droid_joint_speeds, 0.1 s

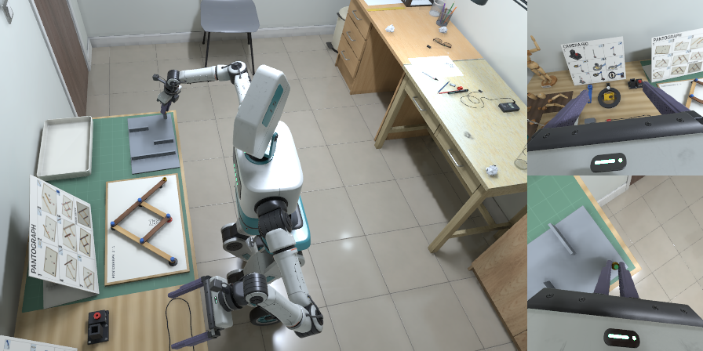R joints 60 91 -73 81 -99 60 34, 417 -675 65, 26 -21 -94, -63 -77 0, 17. L joints -30 65 84 124 -93 89 12, 381 503 377, 83 0 -56, 3 -100 4, 128. Torso joints 304. Base. Camera 299 891 1510, -17 -60 -78, -98 17 8

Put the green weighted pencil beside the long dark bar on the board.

[0.15, 0.07, 0.21, 0.07, -0.01, 0.36, -0.06, 1.00, 0.00, 0.00, 0.00, 0.00, 0.00, 0.00, 0.00, 0.00, 0.000, 0.000, 0.000, 0.00]
